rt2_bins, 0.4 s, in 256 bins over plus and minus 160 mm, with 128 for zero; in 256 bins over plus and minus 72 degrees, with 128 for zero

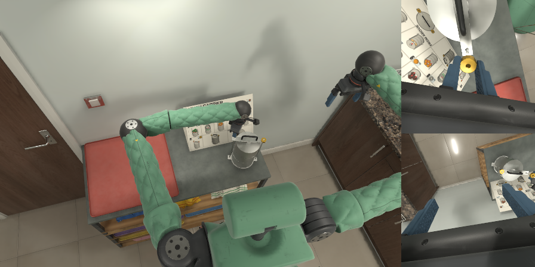R 474 -511 694, 0 0 -100, 0 100 0, 110. L 632 -169 303, 0 0 -100, -79 61 0, 25. Base. Camera -71 227 1611, 49 -14 -86, -23 -97 3

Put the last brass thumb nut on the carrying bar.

0 128 128 128 128 128 128 0 128 127 128 129 127 129 254 128 128 128
